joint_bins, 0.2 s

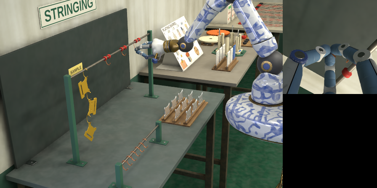R joints 10 26 7 120 -4 -44 -1, 696 -30 312, 98 -1 -20, 20 0 98, 0, tips 0 -7 147, 8 5 146, -7 4 146. Torso joints 510. Base. Camera -136 1674 855, 40 -83 -38, -91 -42 -4

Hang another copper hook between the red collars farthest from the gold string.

128 126 128 122 128 135 129 0 128 128 128 128 128 128 128 128 128 128 128 128 128
